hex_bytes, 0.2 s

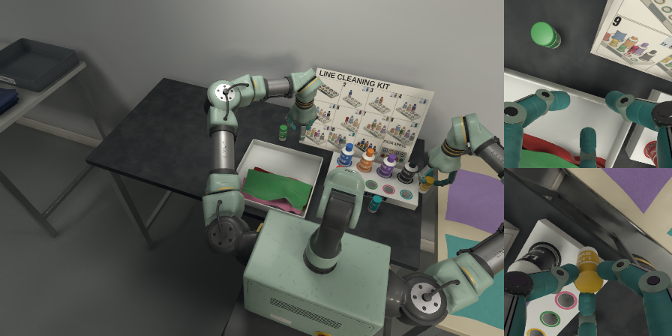R 595 830 660, 4 100 7, -25 7 -97, 24, tips 0 -19 145, 19 8 146, -19 9 146. L 185 815 876, 6 98 18, 87 -14 46, 41, tips 0 29 146, 25 -15 146, -25 -14 146. Base. Camera 946, 0 76 65, 100 0 0

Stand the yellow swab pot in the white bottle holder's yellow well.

6C587D7F28148007ABEEF8008008007FD8117FB8008008009477D782B8647FC748B50800800800800800800800800800800800800
